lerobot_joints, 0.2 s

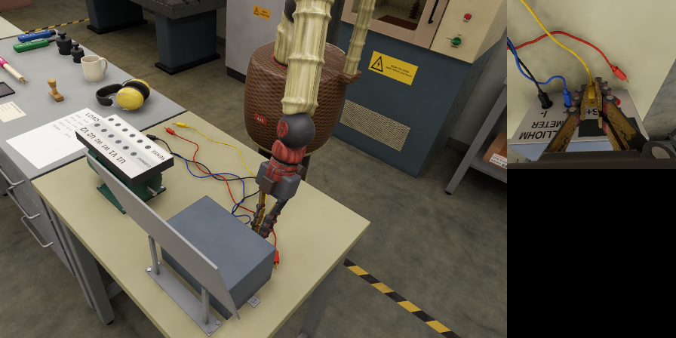R joints -36 44 12 95 141 -17 -108, 616 357 59, 32 0 -95, 1 100 1, 13. Torso joints 335. Camera 1095 699 757, -60 -47 -65, -67 74 7
{"j1.pos": -35.6, "j2.pos": 44.4, "j3.pos": 11.7, "j4.pos": 94.5, "j5.pos": 141.4, "j6.pos": -17.1, "j7.pos": -107.7, "grip.pos": 10, "t1.pos": 335.3}

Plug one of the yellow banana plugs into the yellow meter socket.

{"j1.pos": -35.3, "j2.pos": 44.8, "j3.pos": 11.5, "j4.pos": 94.0, "j5.pos": 141.2, "j6.pos": -17.2, "j7.pos": -107.8, "grip.pos": 0, "t1.pos": 335.3}
